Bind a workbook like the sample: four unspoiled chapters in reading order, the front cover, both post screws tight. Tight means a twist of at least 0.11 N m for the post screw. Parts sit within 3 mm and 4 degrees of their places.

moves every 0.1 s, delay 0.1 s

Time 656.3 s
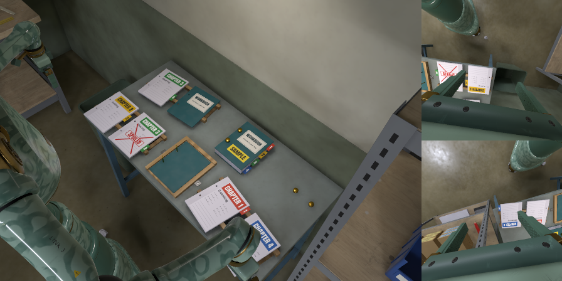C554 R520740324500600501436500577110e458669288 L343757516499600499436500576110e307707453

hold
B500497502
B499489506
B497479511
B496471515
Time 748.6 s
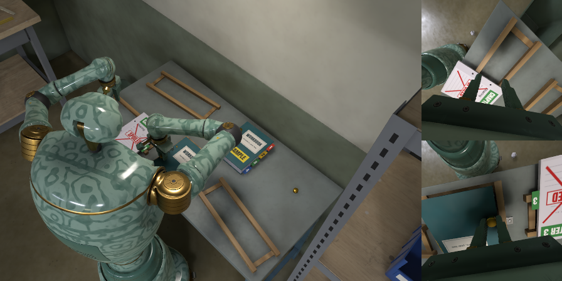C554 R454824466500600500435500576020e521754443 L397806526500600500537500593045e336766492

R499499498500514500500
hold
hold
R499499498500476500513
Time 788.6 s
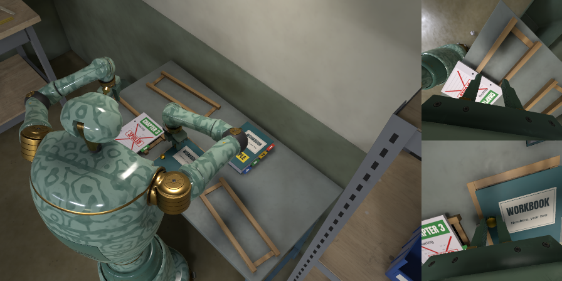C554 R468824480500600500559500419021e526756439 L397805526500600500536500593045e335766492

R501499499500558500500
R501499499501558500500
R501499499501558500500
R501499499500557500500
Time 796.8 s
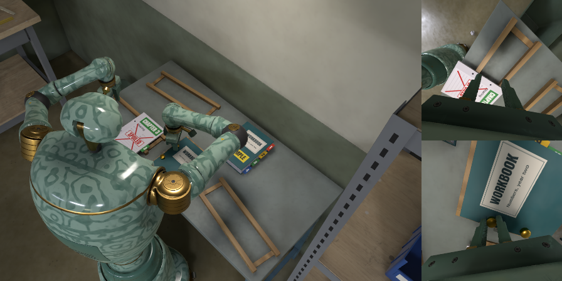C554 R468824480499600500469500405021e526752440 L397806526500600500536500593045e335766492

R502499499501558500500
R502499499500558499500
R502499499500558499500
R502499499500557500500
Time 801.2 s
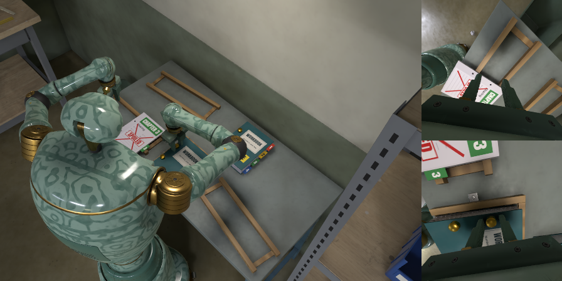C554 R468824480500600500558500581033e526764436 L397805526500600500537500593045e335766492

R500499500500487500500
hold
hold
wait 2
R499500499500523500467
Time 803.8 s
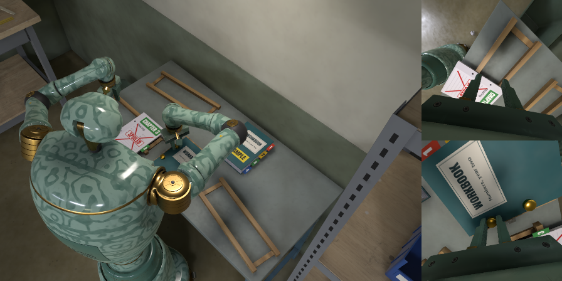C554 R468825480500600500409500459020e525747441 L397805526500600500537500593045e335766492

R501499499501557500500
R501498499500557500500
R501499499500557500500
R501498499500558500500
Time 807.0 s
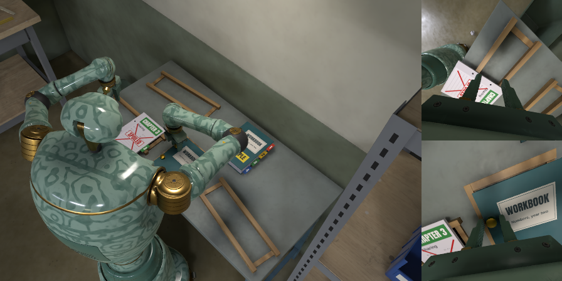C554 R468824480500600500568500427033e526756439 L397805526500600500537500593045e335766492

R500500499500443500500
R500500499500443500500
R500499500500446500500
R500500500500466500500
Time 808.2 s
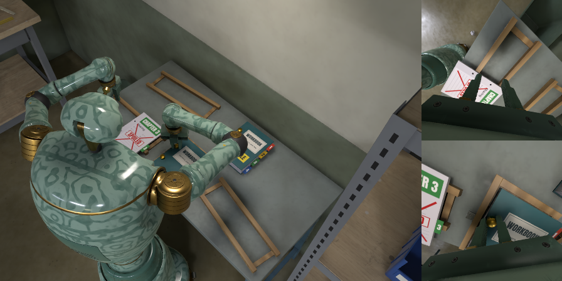C554 R468824480500600501599500483020e526759438 L397805525500600500537500593045e335766492

R500499500500553500500
R501499500500554500500
R501499500501554500500
R501499500501554500500
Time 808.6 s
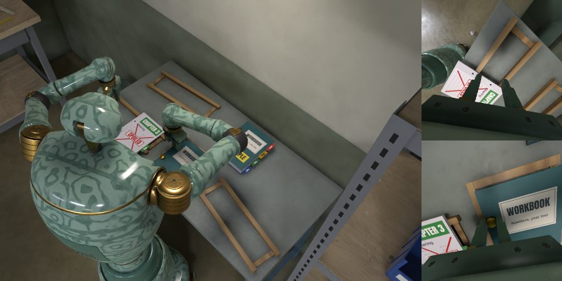C554 R468824480500600500558500419020e526756439 L397805526500600500537500593045e335766492

R501499500500554500500
R501499500500553500500
R501499499500553500500
R501499499500553500500
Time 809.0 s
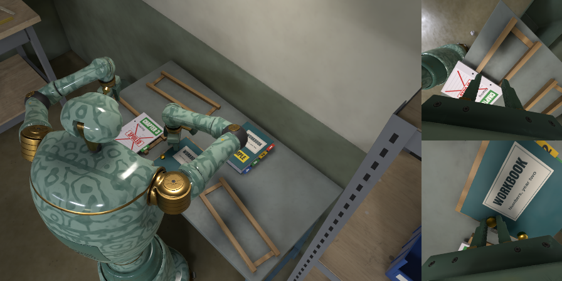C554 R468824480500600500484500401020e526752440 L397805526500600500537500593045e335766492

R501499499500553500500
R501499499501554500500
R501499499501554500500
R501499499500553500500
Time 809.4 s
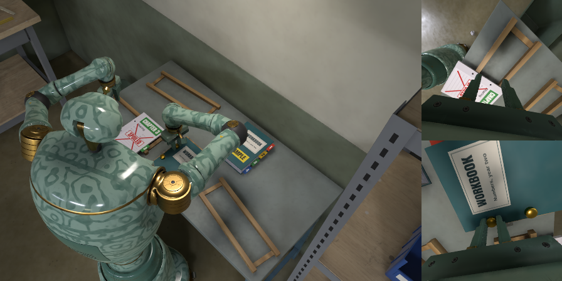C554 R468824480500600500419500441020e525748441 L397805526500600500537500593045e335766492

R501499499500553500500
R501499499500553500500
R501499499500552500500
R501499499500540500500
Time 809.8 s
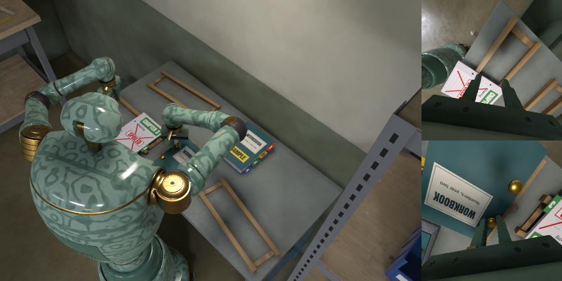C554 R468825480500600500401500513020e525744442 L397805526500600500537500593045e335766492

R500500500500484500500
hold
R500499499500484500500
hold
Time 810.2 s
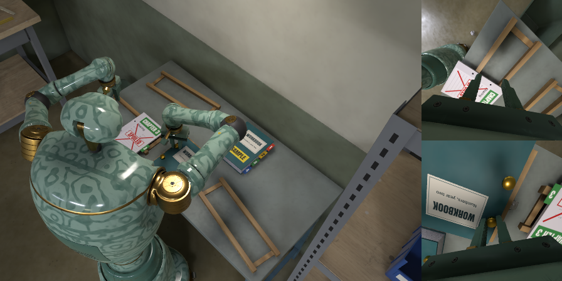C554 R468825480500600500402499519020e524744442 L397805526500600500537500593045e335766492

hold
R500500499500509500500
R500500499500518500500
R500499499500521500500
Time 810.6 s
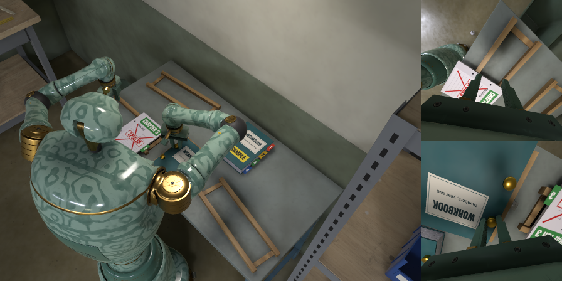C554 R468825480500600500402499522020e525744442 L397805526500600500537500593045e335766492

R500499499500519500500
R500499500500514500500
R500499500500509500500
R500499500500505500500
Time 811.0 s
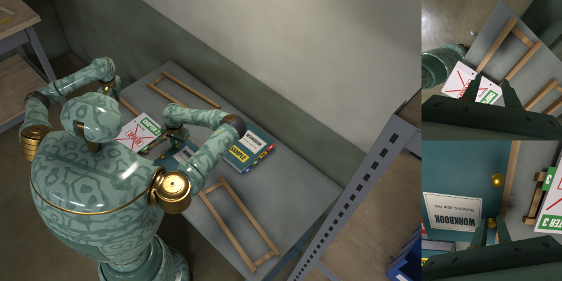C554 R468825480500600500411499545020e524742443 L397805526500600500537500593045e335766492

hold
hold
hold
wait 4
R500499500500501500520
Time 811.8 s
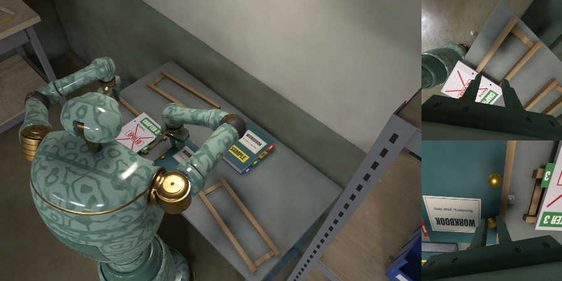C554 R468825480500600500413500549020e524742443 L397805526500600500537500593045e335766492

hold
R500499500
hold
R500496500
R500491499
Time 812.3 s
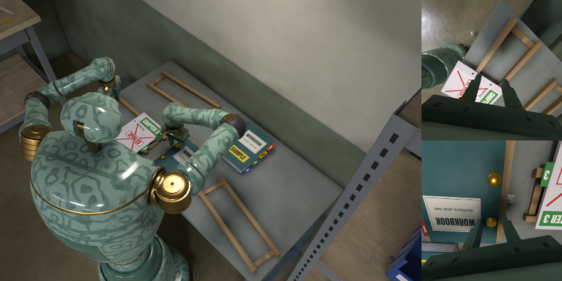C554 R468824480500600500413500549040e524742443 L397805526500600500537500593045e335766492

R500485499
R500480499
R505476497
R514474492
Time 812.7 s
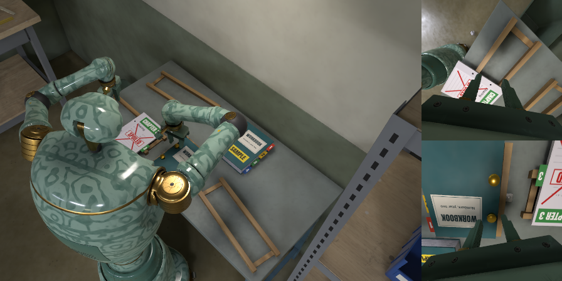C554 R468819480500600500413499549040e525738442 L397805526500600500537500593045e335766492

R525476486
R535482480
R542487476
R545489474
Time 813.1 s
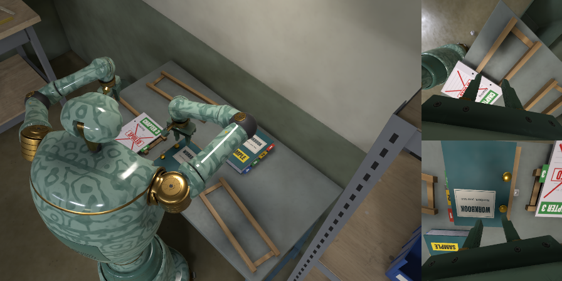C554 R478809475500600501413499550040e533731434 L397805526500600500537500593045e335766492

R544489475
R540490477
R533492481
R524494486
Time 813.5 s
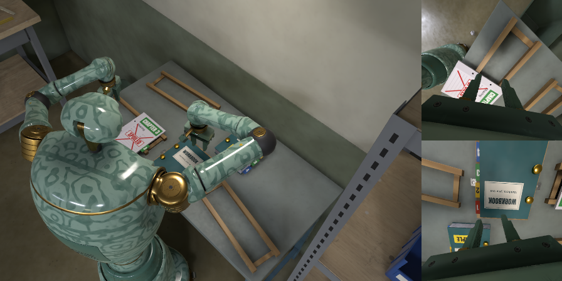C554 R495805465499600501413499549040e546729417 L397805525500600500537500593045e335766492

R515497491
hold
hold
hold
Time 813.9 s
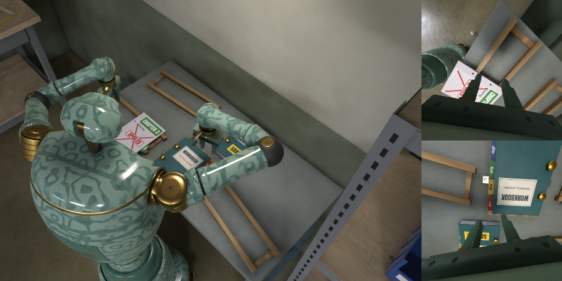C554 R502803461499600501413499549040e549729409 L397805525500600500537500593045e335766492

hold
R500499499
hold
hold
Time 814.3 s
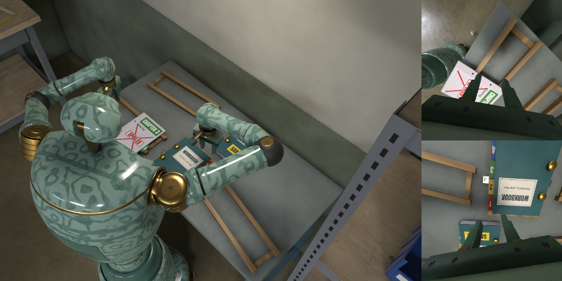C554 R502803461500600500413499549040e549729409 L397805526500600500537500593045e335766492

hold
hold
hold
hold
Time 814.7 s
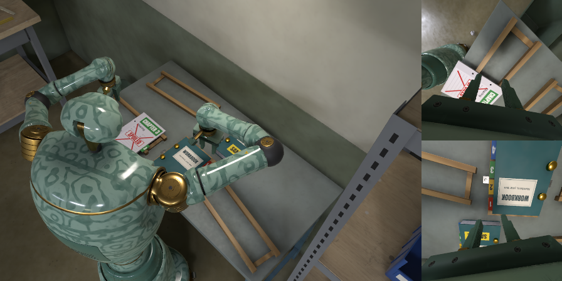C554 R502803461500600500413500549040e549729409 L397805526500600500537500593045e335766492

done
